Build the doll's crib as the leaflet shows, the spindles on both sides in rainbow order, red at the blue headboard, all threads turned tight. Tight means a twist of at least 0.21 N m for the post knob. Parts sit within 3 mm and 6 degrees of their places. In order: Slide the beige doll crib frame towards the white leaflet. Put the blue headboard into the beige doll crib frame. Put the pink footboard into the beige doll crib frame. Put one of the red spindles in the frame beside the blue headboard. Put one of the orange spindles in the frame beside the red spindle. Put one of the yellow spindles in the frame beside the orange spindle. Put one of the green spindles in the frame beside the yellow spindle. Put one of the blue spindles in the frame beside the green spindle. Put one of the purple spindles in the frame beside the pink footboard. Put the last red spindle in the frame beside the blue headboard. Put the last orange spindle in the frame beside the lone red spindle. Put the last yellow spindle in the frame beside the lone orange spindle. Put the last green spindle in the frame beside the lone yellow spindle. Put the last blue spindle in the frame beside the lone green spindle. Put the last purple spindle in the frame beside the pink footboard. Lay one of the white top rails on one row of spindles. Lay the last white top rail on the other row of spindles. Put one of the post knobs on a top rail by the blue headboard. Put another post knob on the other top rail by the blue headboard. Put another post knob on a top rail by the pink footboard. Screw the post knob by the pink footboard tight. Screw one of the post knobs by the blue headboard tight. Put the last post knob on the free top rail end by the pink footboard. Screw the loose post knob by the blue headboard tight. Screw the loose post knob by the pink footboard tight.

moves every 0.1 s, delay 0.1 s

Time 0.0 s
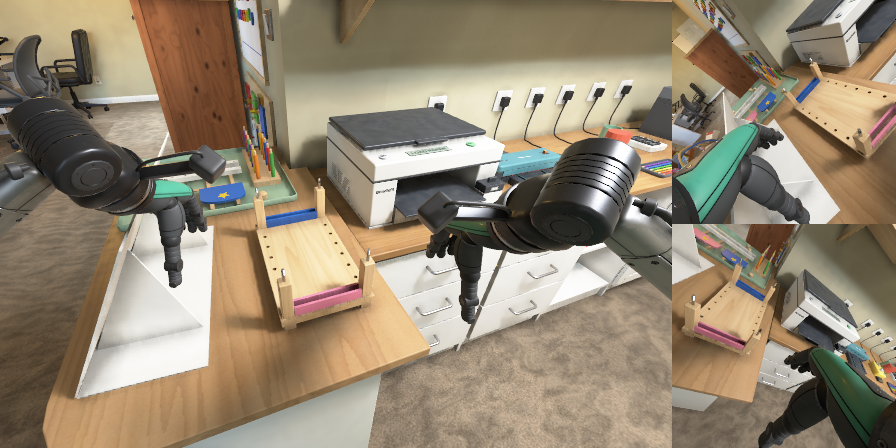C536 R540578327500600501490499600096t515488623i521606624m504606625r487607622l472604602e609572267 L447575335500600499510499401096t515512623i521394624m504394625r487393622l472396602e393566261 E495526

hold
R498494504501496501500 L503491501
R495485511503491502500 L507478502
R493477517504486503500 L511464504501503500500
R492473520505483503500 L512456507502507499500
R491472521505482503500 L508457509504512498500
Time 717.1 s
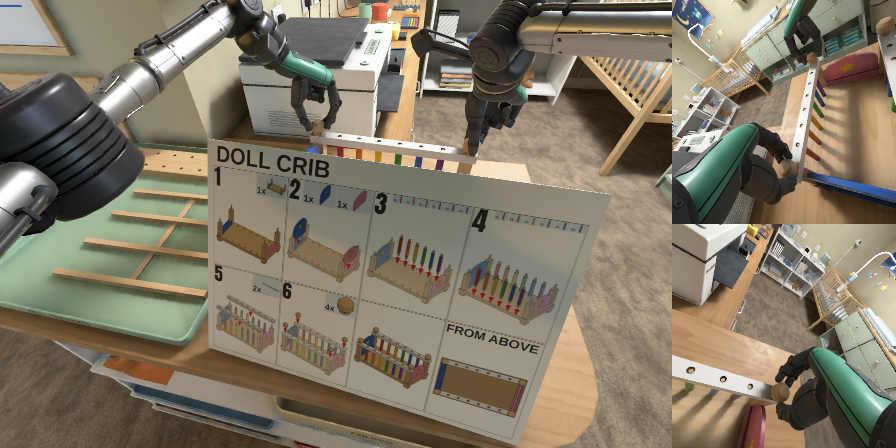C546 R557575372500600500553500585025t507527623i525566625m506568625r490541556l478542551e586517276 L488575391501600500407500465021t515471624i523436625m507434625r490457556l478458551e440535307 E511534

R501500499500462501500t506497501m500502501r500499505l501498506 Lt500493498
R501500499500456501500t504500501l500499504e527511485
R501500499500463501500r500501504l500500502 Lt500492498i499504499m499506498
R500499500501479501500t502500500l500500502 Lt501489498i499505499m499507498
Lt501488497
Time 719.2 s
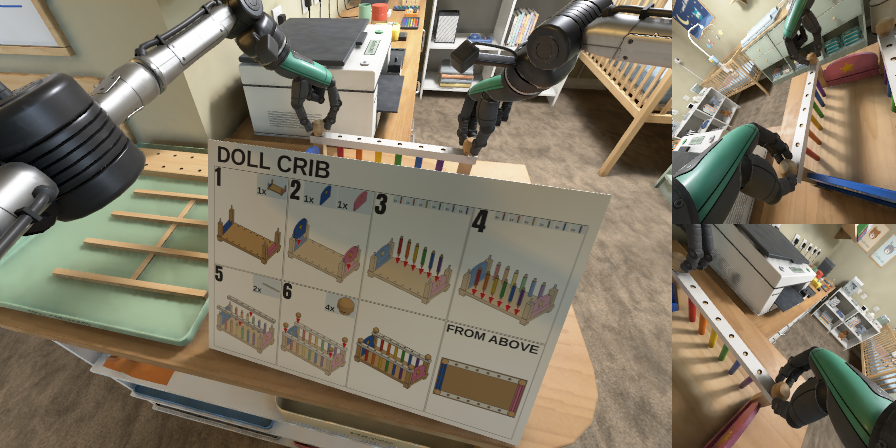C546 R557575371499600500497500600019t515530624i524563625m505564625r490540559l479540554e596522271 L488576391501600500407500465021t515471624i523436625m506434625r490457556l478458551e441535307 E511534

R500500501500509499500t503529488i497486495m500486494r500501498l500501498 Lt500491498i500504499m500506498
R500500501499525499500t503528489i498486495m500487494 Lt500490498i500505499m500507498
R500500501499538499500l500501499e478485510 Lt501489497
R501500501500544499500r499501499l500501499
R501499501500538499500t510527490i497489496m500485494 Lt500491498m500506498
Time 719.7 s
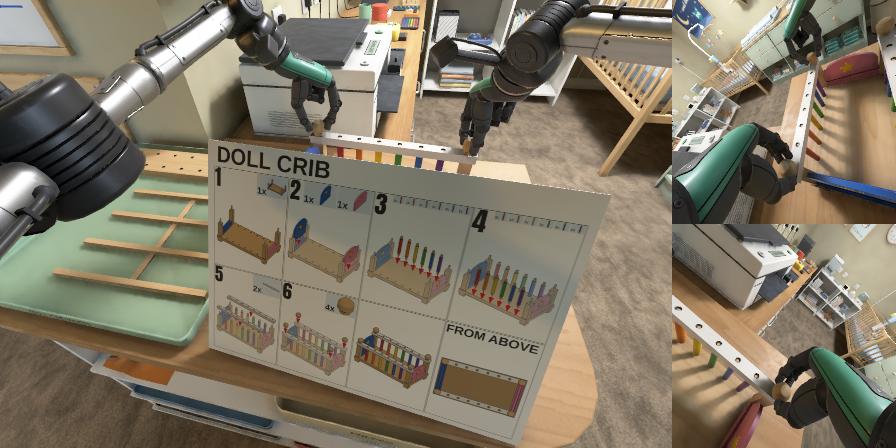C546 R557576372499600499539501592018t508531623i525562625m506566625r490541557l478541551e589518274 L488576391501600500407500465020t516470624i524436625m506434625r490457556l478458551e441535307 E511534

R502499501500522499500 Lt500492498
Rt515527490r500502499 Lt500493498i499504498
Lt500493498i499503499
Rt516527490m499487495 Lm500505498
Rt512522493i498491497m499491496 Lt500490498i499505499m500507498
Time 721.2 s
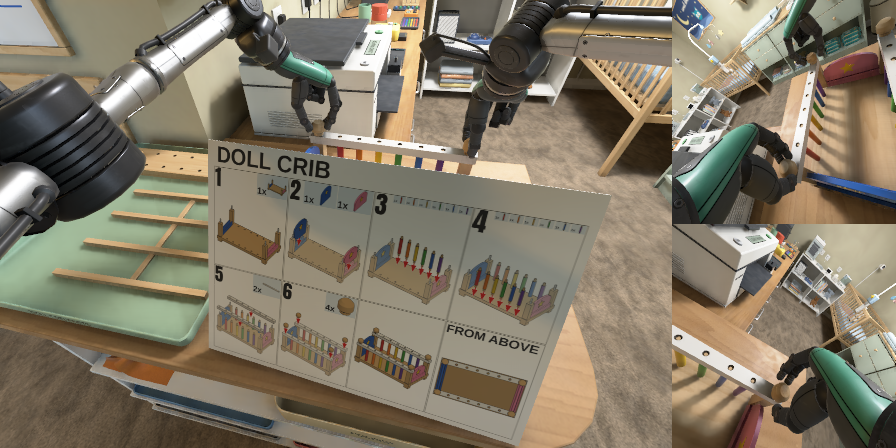C546 R557576372500600499520501598034t513522624i524570625m507571625r490541561l479539555e592520273 L488575391500600500407500464021t515471624i523436625m507434625r490457556l478458551e440535307 E511534

R501499500501470501500i499500501r500499505l500499502 Lm500505498
Rt501500500l500500502 Li499503499
hold
R499500499500500500500
Rl500500501
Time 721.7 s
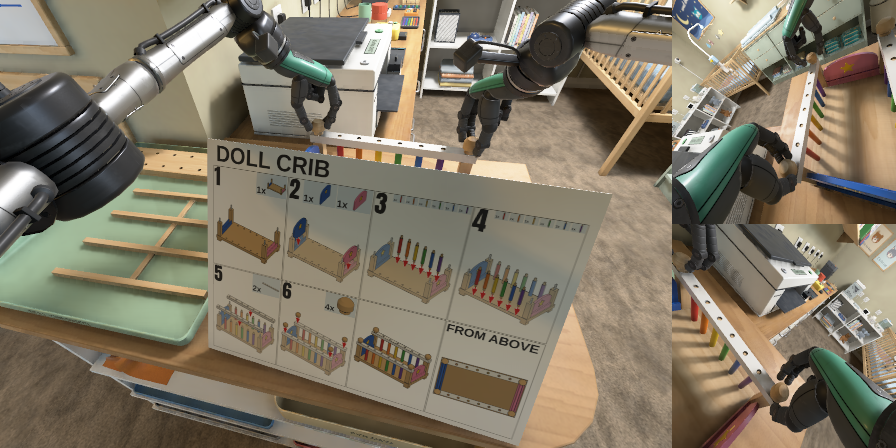C546 R557575372500600500494500600034t514522624i523571626m507571625r490540566l478539558e596522271 L488575391500600500407500464021t515471624i523436625m507434625r490457556l478458551e440535307 E511534

R500500500 Lt501490498i500505499m500507498
Rt501504500i500494499m500496500 Lt501490497
R500500500500501500500t501510500m500490500
Rt500510500i500495500m500490500
R500500500499502500500t500501500i500496500m500496500
Rt501511497i499495499m499495498r500500499
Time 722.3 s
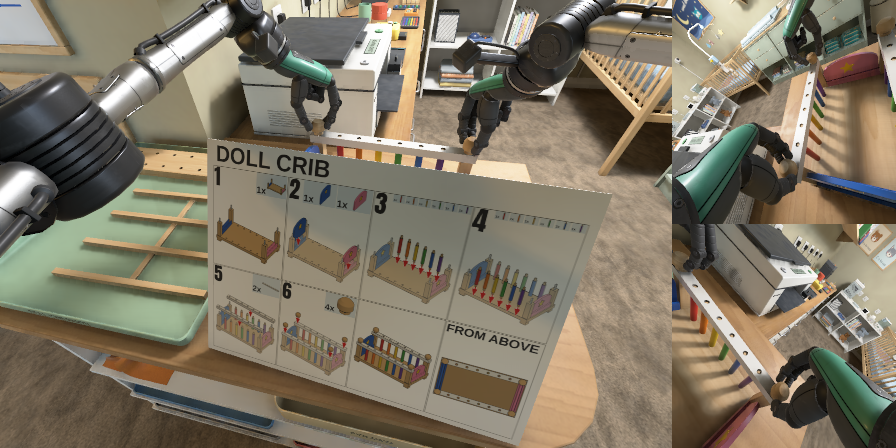C546 R557575372500600500495500600023t515528625i524566626m507565626r490540566l478539559e596522271 L488575391500600500407500464021t516471624i524436625m507434625r490457556l478458551e440535307 E511534

R499500500500502500500t503526490i498488496m499488494r500500497l501501498
Rt505538483i498483493m499483491l501501497
R500500500r500500497
R499500500t505537483i497481493m499481492r500500497l501500498
R499500500i497482494m499482492r500500497l500500498
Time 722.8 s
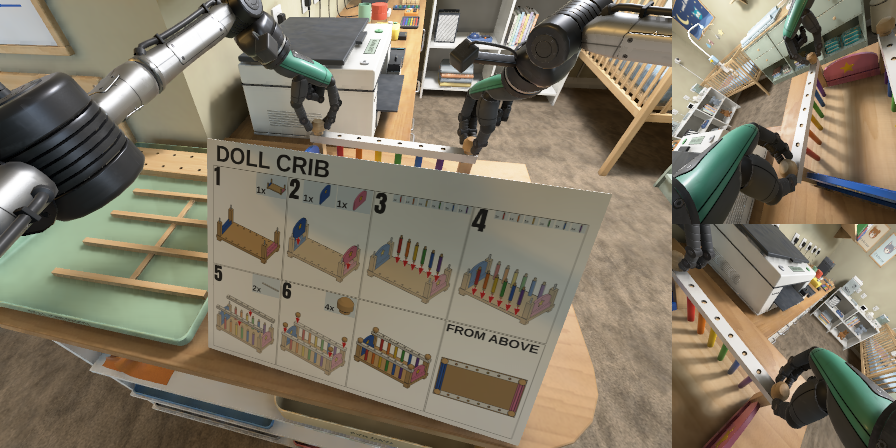C546 R557575371500600500497500600019t515530624i524564625m506564625r490540562l479540556e596522271 L488575391500600500407500464021t516471624i524437625m507434625r490457556l478458551e440535307 E511534

Rt505535484i497483494r500500497l500500498
Rt505533486m499483492r500500497l500501498
Rt504531487i498485494m499484493l500501498
R499500500500502500500t504529489i498486495m499485494r500501498l500501498
R499500501500511500500t504528489m499486494l500501498
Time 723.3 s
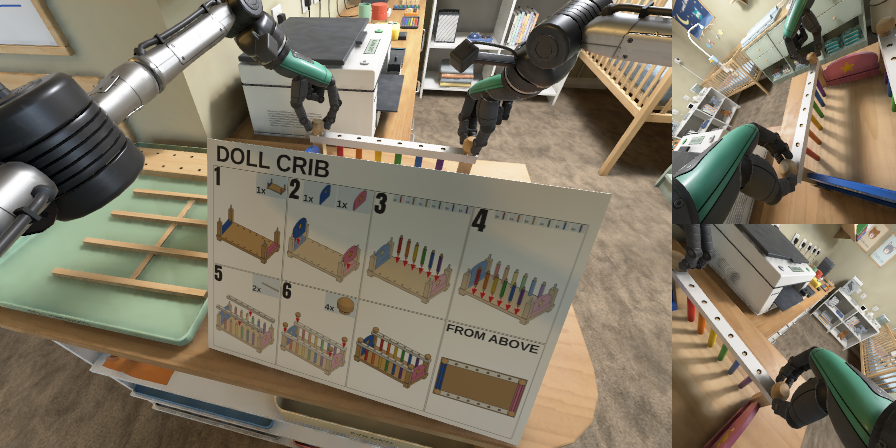C546 R557575371500600500497500600020t515530624i524564625m506564625r490540558l479541553e596522271 L488575391500600500407500464021t516471624i524437625m507434625r490457556l478458551e440535307 E511534

R499500501500521500500t504527490e489489505
R499500501500528499500i498487496m500486494r499501499l500501499
R499500502500530499500t507527490
R499500502499530499500t509527490i498489496r500502499
R499500501499529500500t512527491i498491497
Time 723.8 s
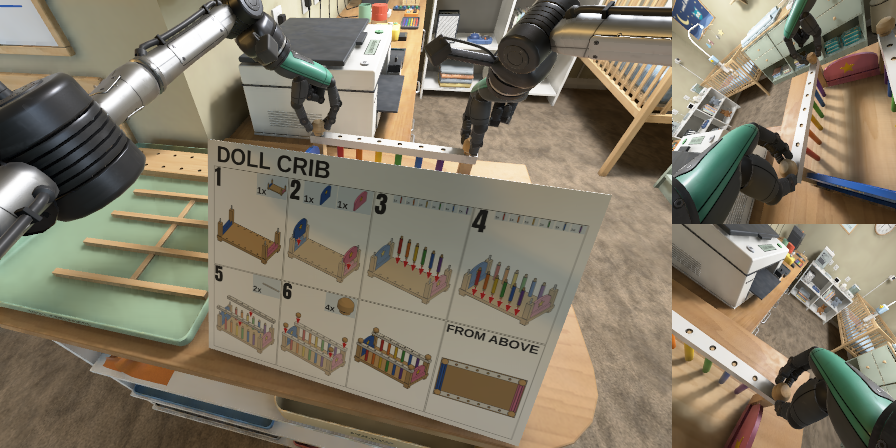C546 R556576372500600500535500594019t508529624i524561624m507565625r490542556l478542551e588518275 L488576391501600500407500464021t516471624i524436625m507434625r490457556l478458551e441535307 E511534

R499500501500520500500t515526491
hold
R500500500500503499500t517525491i498492497m499486494
Rt518525491
hold
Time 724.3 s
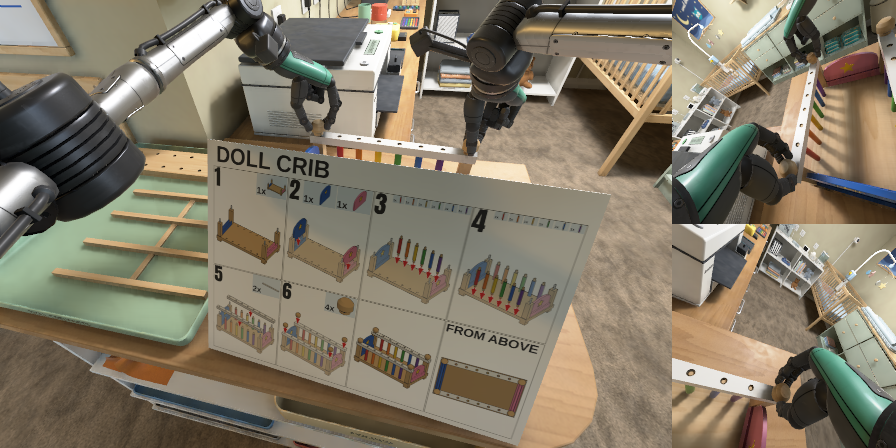C546 R557575372500600500556500583019t508530624i524562625m507564625r490543556l478542551e584518277 L488576391500600500407500464021t516471624i524437625m507434625r490457556l478458551e440535307 E511534

Rt510514497i499495499m499493498
R498500501500499500500t501501500i500499500m500499500
Rt500499500i500501500m500501500
R498501501499498501500t500499500i500501500m500502500
R498501500499498501500t501499500i500502500m500502500
R500500500500498500500t501498500i500503500m500502500
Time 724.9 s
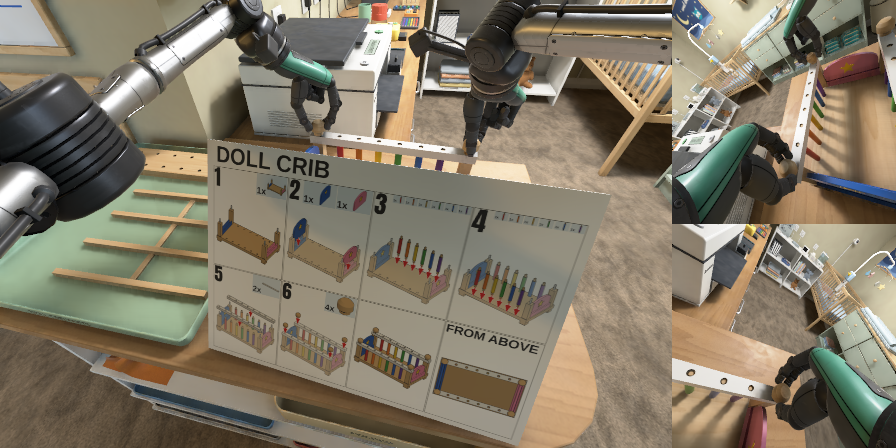C546 R556576372500600499554501584024t507527624i525563625m507567626r490543556l478542551e585518277 L488576391500600500407500464021t516471624i524437625m507434625r490457556l478458551e441535307 E511534

R500499499500493500500t503494500i500506500m500505499r500499502l500499501
R501499499500483500500t505496500i499505500r500498506l501498505e512498494
R501500499500475500500t505498501i499504501m500502500r500499505l500499504
R502500499501471500500t504500500r500499502l501498504
R501500499501470501500i500501500r500500502l501498503
